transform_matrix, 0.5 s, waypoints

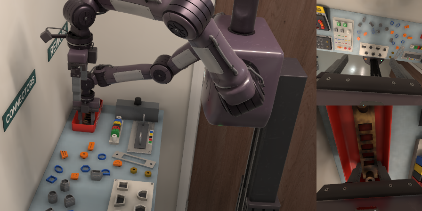R 574 -431 20, 0 0 -100, -100 3 0, 39. L 508 153 522, 0 0 -100, 0 -100 0, 110. Base. Camera 331 1284 1138, -3 -86 -51, -100 -1 7
right matrix: -0.032 -1.000 -0.001 0.574 -1.000 0.032 0.001 -0.431 -0.001 0.001 -1.000 0.020; gripper: 0.039
left matrix: 1.000 -0.001 0.000 0.508 -0.001 -1.000 0.000 0.153 0.000 0.000 -1.000 0.522; gripper: 0.110
base: 0.000 0.000 0.000

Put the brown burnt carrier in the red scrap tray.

right matrix: -0.031 -1.000 0.000 0.573 -1.000 0.031 -0.001 -0.429 0.001 0.000 -1.000 0.020; gripper: 0.000
